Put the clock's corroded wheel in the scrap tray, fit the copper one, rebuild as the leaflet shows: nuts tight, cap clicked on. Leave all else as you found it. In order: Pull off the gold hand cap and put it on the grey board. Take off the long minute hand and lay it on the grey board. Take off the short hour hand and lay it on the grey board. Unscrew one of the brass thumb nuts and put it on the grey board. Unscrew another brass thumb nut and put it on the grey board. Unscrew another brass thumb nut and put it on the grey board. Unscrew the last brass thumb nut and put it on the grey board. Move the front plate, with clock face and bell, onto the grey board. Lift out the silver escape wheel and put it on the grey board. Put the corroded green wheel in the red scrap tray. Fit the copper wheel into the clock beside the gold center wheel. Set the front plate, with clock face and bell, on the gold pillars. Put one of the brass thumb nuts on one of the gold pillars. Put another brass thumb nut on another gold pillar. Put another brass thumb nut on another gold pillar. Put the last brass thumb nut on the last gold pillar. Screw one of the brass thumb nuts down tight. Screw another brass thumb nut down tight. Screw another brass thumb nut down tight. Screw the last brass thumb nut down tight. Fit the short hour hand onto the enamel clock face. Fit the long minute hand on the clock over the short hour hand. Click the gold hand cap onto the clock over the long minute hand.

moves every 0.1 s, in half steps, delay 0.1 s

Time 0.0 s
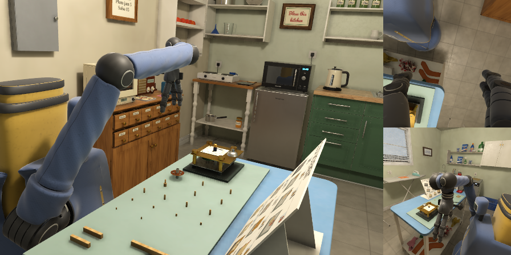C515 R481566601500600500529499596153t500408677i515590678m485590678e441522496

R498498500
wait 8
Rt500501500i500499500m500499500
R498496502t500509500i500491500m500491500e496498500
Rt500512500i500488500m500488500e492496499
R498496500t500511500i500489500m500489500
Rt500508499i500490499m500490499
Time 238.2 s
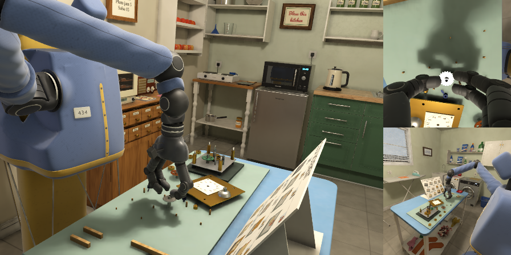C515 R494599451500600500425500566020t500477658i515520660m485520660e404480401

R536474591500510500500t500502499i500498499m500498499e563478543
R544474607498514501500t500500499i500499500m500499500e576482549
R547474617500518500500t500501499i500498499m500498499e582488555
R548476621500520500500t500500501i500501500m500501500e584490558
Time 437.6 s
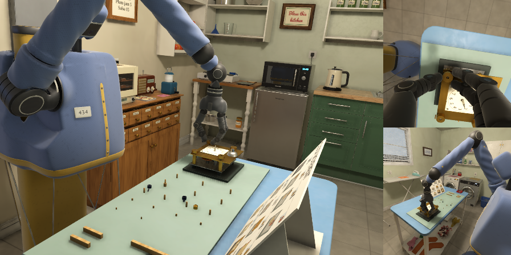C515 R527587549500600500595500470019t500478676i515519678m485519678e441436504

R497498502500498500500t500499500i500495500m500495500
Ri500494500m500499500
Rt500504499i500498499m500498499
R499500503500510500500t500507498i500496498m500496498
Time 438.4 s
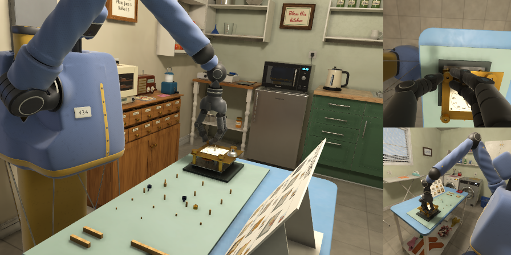C515 R527587550500600500584500445012t500480676i515515678m485515678e443438500

R501498502500604500500m500494498
R500498504498604501500
R502498503498606501500
R501498502497604499500e523530465
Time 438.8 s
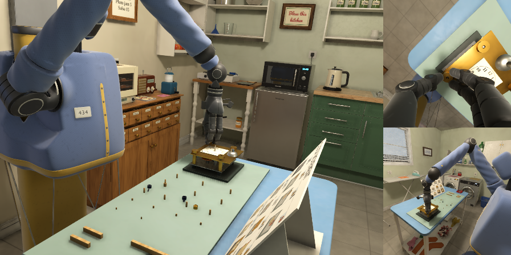C515 R527587550500600500511500401012t500480676i515514677m485515678e450446486

R501498502499604498500
R501498502499604498500
R501500502498604501500e525534468
R501500502498604501500
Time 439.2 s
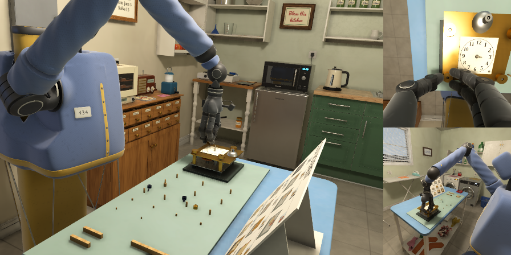C515 R527587550500600500437500422012t500481676i515514677m485515678e454453478

R501498502497604499500
R501498502497602499500
R501500502498602501500e521536473
R500500500500600500500
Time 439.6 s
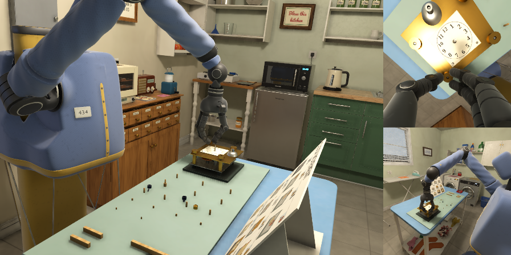C515 R528587549500600500401500488011t500481676i515514677m485515678e458461471

R500498500499600498500
R500500500497600499500e519536478
R501500502498600501500i500495499m500492497
R499498503498600501500e516534480
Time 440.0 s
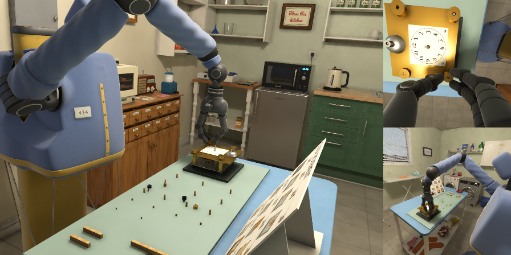C515 R528587549500600500419500559011t500482676i515515677m485516678e462468465

R498500501500600500500
R499500503499600498500
R499500503498600501500e516532485
R499500503498598501500
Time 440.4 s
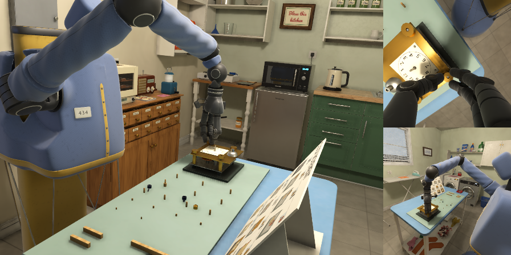C515 R527587549500600501473499596011t500482676i515515678m485515678e464474462

R499500503497598499500t500502499i500498499m500496499
R499500503499596498500e511528488
R499500503500596500500
R499498503500594500500i500499500m500498499
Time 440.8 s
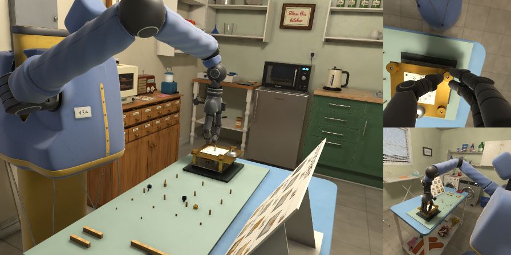C515 R527587549500600501552499585011t500481676i515514678m485514678e468481459

R499500503500594500500t500501500m500499500e512526493
R499500503497590499500t500499500i500501500m500501500e506510498
R499498503497568499500t500498500i500502500m500502500e502500503
R499498503500528500500t500497500i500504500m500504500
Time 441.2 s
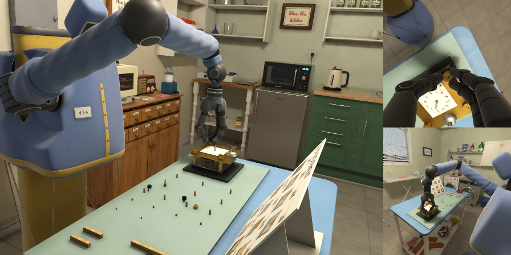C515 R527587549500600500594500534013t500479676i515514678m485515678e469484458

R500496500500482500500t500496500i500505500m500504500
R500494500500440500500t500494500i500509500m500507500e492480505
R499494503500414500500t500497500i500507500m500506500
R499496503500402500500t500499500m500505500
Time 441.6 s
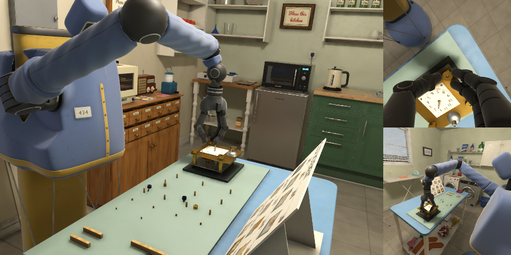C515 R527587549500600500589500546022t500475676i515520678m485519678e468482459

R500498500500400500500e488474510
R501498502500402500500
R499496503501402502500e485470514
R501498502501400502500
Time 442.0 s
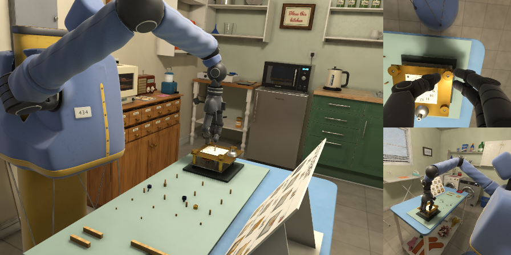C515 R527586549500600500534500594028t500474676i515524678m485524678e465476461

R501498502502402499500e486470516
R499498503502402499500
R499498503500402500500
R500498504500402500500e486470523
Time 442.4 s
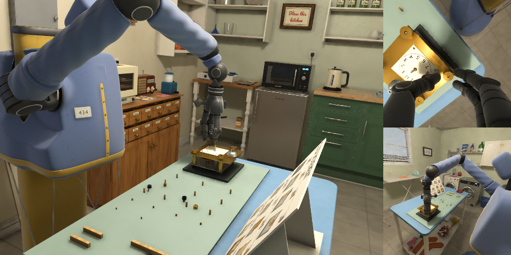C515 R528586549500600501453499588028t500474676i515524678m485524678e461467466

R500498504500400500500
R499498503500402500500
R499498503500402500500e484470524
R499498503503400501500
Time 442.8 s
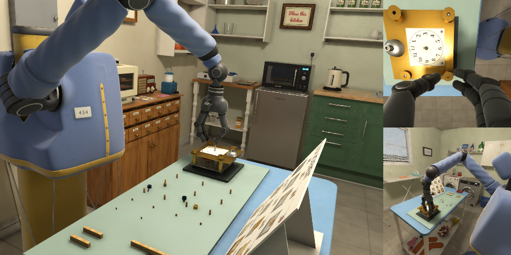C515 R528586549499600500406500533028t500474676i515524678m485524678e458460472

R499498503503400501500e482466528
R499500503500398500500
R498498504500396500500
R498498504502398499500
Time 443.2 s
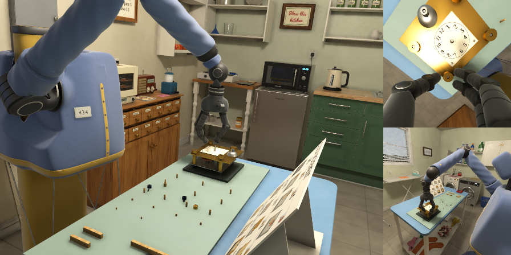C515 R528586550499600499409499458028t500474676i515524678m485524678e454452479

R498498501502398499500e478470533
R497496502502396499500
R496496505500396500500
R498498501500396500500e481472541
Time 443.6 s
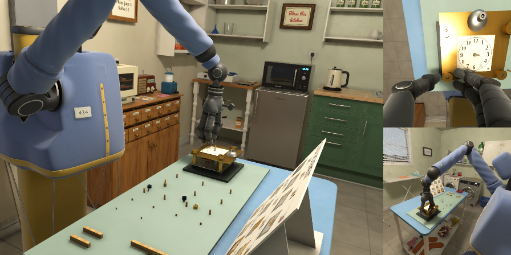C515 R527586550500600499464499407028t500474676i515524678m485524678e449445487

R498498501501396502500
R497498502503396501500e480474539
R496500500503396501500
R497500499502396499500
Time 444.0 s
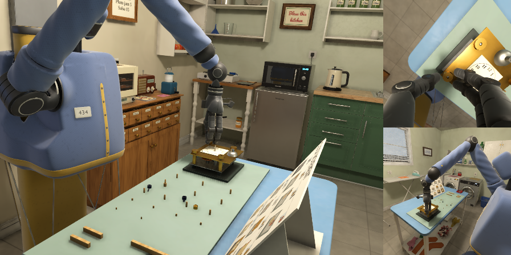C515 R527586550500600499532500405028t500474676i515524678m485524678e445441495

R498500501502400499500t500505500i500496500m500495500
R498500501500408500500e484486543
R499502498500416500500i500496500e496496519
R498502501500442500500t500505500i500496500m500495500e506506494
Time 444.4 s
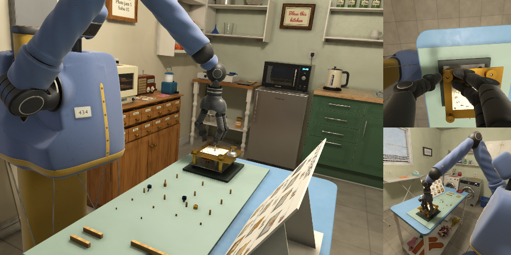C515 R527587550501600500588499452022t500478676i515522678m485521678e441436504

R500500500501476502500i500496500m500495500
Rt500499500i500496500
Ri500496500m500501500
R498498501499502498500i500496501m500501500
